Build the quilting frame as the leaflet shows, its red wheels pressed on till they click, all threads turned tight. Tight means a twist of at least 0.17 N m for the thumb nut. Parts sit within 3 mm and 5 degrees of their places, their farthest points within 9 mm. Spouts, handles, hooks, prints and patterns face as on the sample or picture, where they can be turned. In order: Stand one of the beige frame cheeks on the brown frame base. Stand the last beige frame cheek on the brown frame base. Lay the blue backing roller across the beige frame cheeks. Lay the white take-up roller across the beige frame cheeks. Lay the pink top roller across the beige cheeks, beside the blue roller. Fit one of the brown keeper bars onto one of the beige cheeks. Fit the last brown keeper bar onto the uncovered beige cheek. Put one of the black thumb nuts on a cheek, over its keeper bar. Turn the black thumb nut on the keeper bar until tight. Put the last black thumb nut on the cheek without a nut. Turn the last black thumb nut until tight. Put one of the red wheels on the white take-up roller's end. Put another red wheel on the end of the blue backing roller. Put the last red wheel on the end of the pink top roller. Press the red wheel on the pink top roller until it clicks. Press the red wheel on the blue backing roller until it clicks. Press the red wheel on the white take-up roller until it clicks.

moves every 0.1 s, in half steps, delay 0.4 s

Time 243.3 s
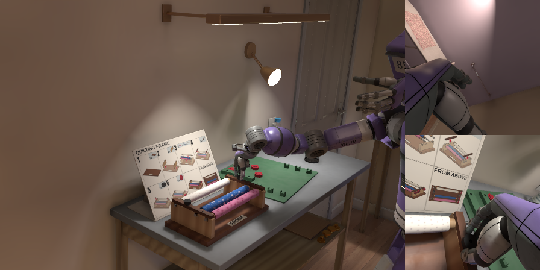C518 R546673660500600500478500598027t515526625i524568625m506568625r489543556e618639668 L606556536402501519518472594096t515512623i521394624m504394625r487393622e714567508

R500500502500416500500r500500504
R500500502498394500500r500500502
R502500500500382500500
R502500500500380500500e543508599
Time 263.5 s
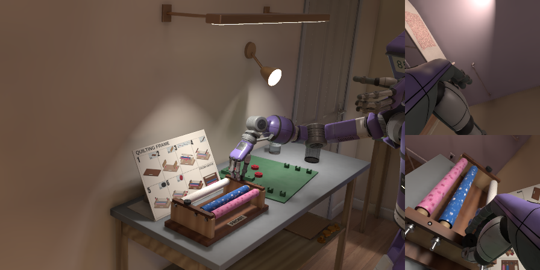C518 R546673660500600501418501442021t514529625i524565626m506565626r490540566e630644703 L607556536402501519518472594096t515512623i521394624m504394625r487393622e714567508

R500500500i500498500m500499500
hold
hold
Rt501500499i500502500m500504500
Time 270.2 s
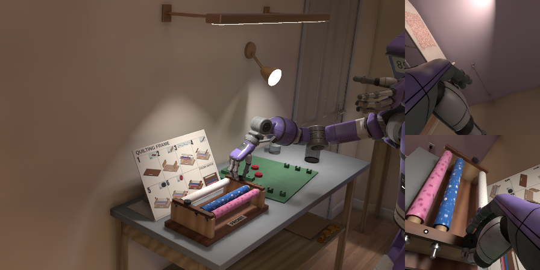C518 R546673660500600500427500431027t515526624i524568625m506568626r490540566e628641702 L607556536402501519518472594096t515512623i521394624m504394625r487393622e714567508

Rt500505500i500498500m500496500
Rt500506500i500496500m500495500
Rt500506500i500496500m500494500
Rt500500499i500496500m500495499
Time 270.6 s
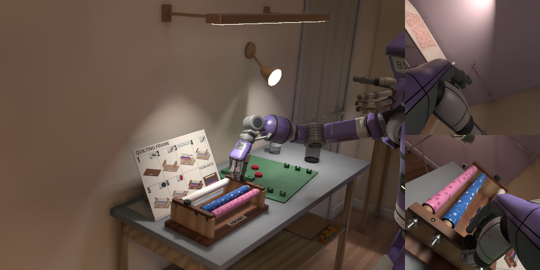C518 R546673660499600499443499418029t515525625i524569625m506569625r490540566e627640700 L606556536402501519518472594096t515512623i521394624m504394625r487393622e714567508

Ri500496500m500499499
Ri500496500
Rt501517496i499495499m500493498r500500499
Rt503530490i498490496m499487495r500500497
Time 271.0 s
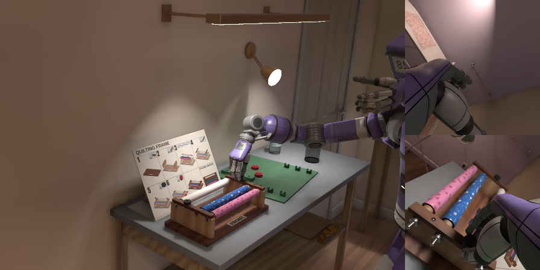C518 R546673660499600500442499418022t515528625i524565625m506564626r490540566e627640700 L606556536402501519518472594096t515512623i521394624m504394625r487393622e714567508

hold
R500500500t502526491i499489496m499487494r500500497
R500500500500504500500r500500497
R500500500500522500500r500500497
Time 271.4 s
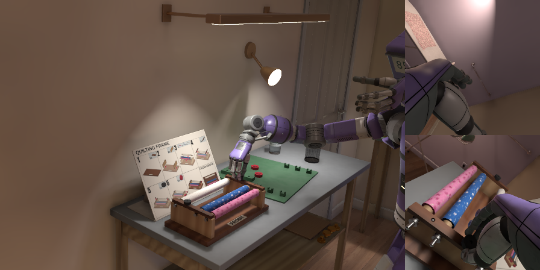C518 R546673660499600500442499418019t515528624i523563625m507563625r490540565e627640700 L606556536402501519518472594096t515512623i521394624m504394625r487393622e714567508

R500500500500540500500r500500497
R500500500500550500500
R500500500500552500500t503525491i498491496r500501497
R498500502500552500500t506527490i498490496m499484493
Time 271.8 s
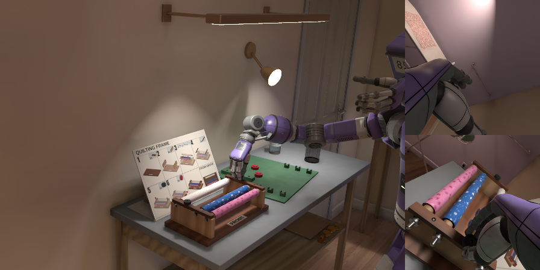C518 R546673660499600500440499420017t516530624i524562625m506563625r490540561e627641701 L606556536402501519518472594096t515512623i521394624m504394625r487393622e714567508

R498500502500552500500t508530488i498490496m499482492
R498500504500552500500t510533486i497489496m499481491r500501499e504502502
R498500502498548500500
R498498502500532500500t511532487i497488496r499502499
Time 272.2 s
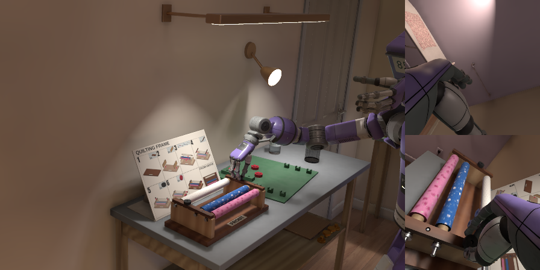C518 R546673660499600500417499444017t511530624i524560624m506564625r490541557e631644704 L607556536402500519518472594096t515512623i521394624m504394625r487393622e714567508

Rt512531487
hold
Rt513528489i497490496m499483492
Rt509520494i498493498m499488495
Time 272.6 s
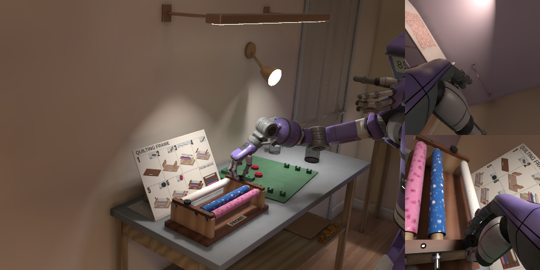C518 R546673660499600499403499475016t510531624i524561624m506564625r490542556e631645704 L607556536402500519518472594096t515512623i521394624m504394625r487393622e714567508

Rt502506499i499498500m500496499
Rt499500500i500501500m500501500
Rt500499500i500501500m500501500
Rt500499499i500502499m500502499
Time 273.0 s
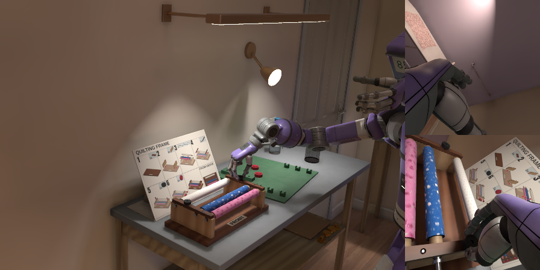C518 R546673660499600500403499477016t511531624i525560624m507563625r489543556e631645704 L607556536402501519518472594096t515512623i521394624m504394625r487393622e714567508

Rt500499500i500502500m500502500
Rt501494500i500506500m500506500r500499502
Rt504494500i499508500m500504500r501498506
Rt504497500i499505500r501497507
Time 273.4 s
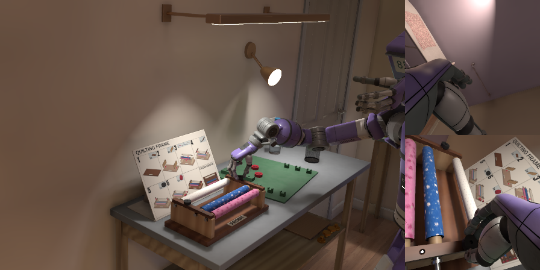C518 R546673660499600500403499478021t510528624i525563625m507565625r489543556e631645704 L606556536402500519518472594096t515512623i521394624m504394625r487393622e714567508

Rt503500500r500498506
Rt502501500r500499504
Rr500500503
hold
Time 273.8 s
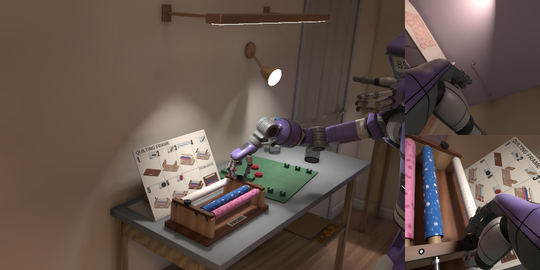C518 R545673660499600500403499478033t513522624i524570625m507570625r490541561e631645704 L606556536402501519518472594096t515512623i521394624m504394625r487393622e714567508

hold
R500478502t500496500i500504500m500505500
R501458510500506500500t500493500i500506500m500507500
R500458552500520500500
R499480598498534498500
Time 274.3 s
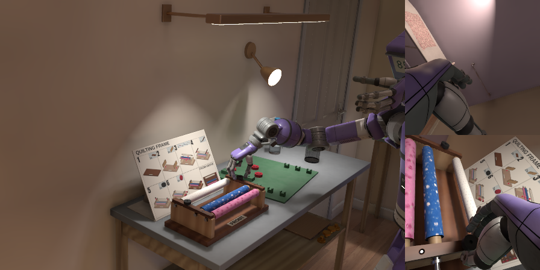C518 R546673660499600500403499478032t515523624i524570625m507570625r490540566e631645704 L606556536402501519518472594096t515512623i521394624m504394625r487393622e714567508

R497502624498542500500
R498516628500544500500
R499526626500544500500
R497528624500544500500
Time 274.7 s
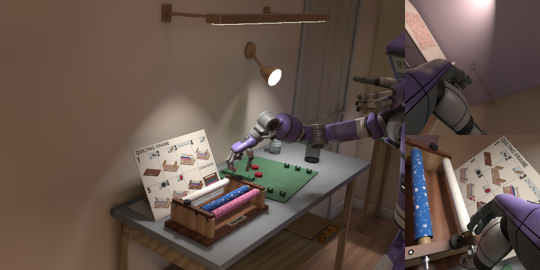C518 R545666670500600500401500490044t514517624i524576625m507577625r490540566e632642707 L606556536402500519518472594096t515512623i521394624m504394625r487393622e714567508

R497534626502544500500
R497536624502544500500e516494521
R499540622500544500500
R499540620500544500500
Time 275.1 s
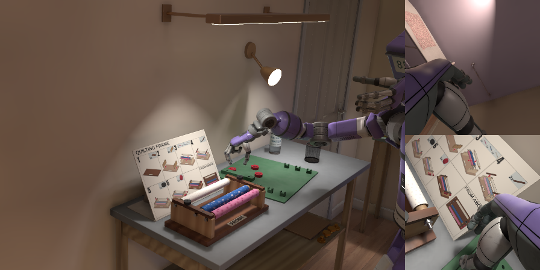C518 R545671696500600499402500521045t514517624i524576625m507577625r490540566e638642715 L606556536402501519518472594096t515512623i521394624m504394625r487393622e714567508

R499546618502544500500
R498548610502542500500
R498546584502534500500
R498536550500522500500
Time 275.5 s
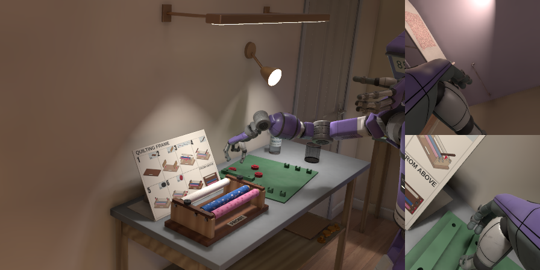C518 R545679722500600499414500551045t514517624i524576625m507577625r490540566e640641718 L606556536402501519518472594096t515512623i521394624m504394625r487393622e714567508

R498520522502512500500
hold
hold
hold
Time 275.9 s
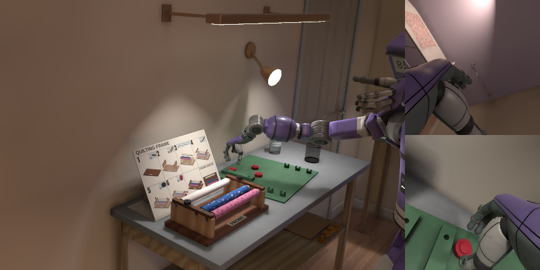C518 R544688740500600499429501570045t514517624i524576625m507577625r490540566e637641715 L606556536402501519518472594096t515512623i521394624m504394625r487393622e714567508

hold
hold
hold
R498500498
hold
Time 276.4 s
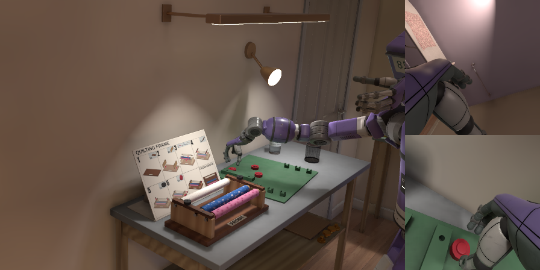C518 R544689740500600500430500571045t514517624i524576625m507577625r490540566e637641714 L606556536402501519518472594096t515512623i521394624m504394625r487393622e714567508

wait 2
R502520502
R504540502
R504548502
R500536502
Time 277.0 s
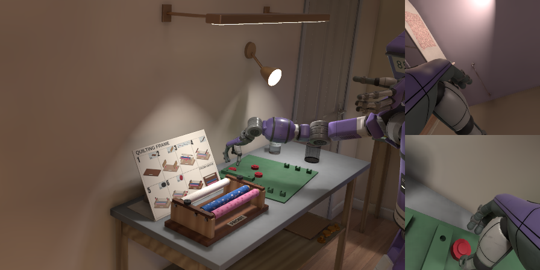C518 R544689740500600500430500571045t514517624i524576625m507577625r490540566e637641714 L606556536402501519518472594096t515512623i521394624m504394625r487393622e714567508

R500520500
R500508498
hold
Rt501503500i499498500m500497500
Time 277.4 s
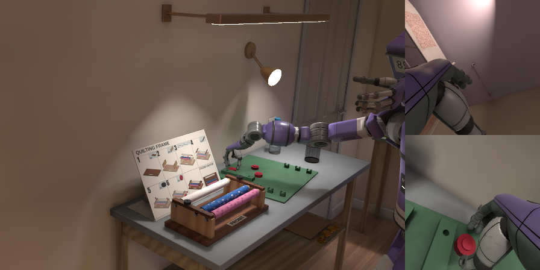C518 R545696741500600500430500571045t514517624i524576625m507577625r490540566e637644713 L606556536402501519518472594096t515512623i521394624m504394625r487393622e714567508

R500500500498500500500t501506500i499496500m500495500
hold
Ri500497500m500495500
Rt500503500i500497500m500495500
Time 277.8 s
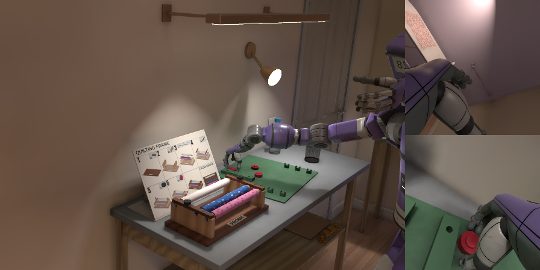C518 R545697740500600500430500571042t515518624i524575625m507575625r490540566e637644712 L606556536402500519518472594096t515512623i521394624m504394625r487393622e714567508

Ri500497500m500495500
Rt500498500i500497500m500501500
Ri500497500
Ri500497500
